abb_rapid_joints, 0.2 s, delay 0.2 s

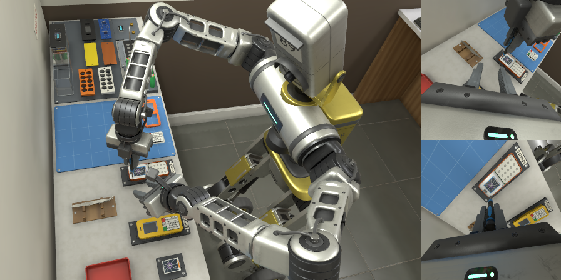R joints 108 21 -112 89 -72 76 6, 469 -72 108, 0 0 -100, -83 56 0, 16. L joints 120 41 -132 118 -92 13 -163, 461 43 139, 37 -67 -64, -88 -48 0, 34. Torso joints 349. Base. Camera 572 534 1006, -30 -54 -78, -93 34 12
T_ROB_R: MoveAbsJ [108.1,21.0,-111.6,88.8,-72.2,76.3,6.2], vmax, fine, tool0;
T_ROB_R: g_MoveTo 15.7;
T_ROB_L: MoveAbsJ [120.2,41.1,-131.7,117.7,-92.5,12.7,-163.2], vmax, fine, tool0;
T_ROB_L: g_MoveTo 34.2;
Set_torso [348.7];
Set_base [0.0,0.0,0.0];

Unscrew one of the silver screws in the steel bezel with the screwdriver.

T_ROB_R: MoveAbsJ [104.5,22.3,-106.7,89.2,-75.9,79.5,-46.8], vmax, fine, tool0;
T_ROB_R: g_MoveTo 0.3;
T_ROB_L: MoveAbsJ [120.1,41.1,-131.8,117.6,-92.7,12.6,-163.1], vmax, fine, tool0;
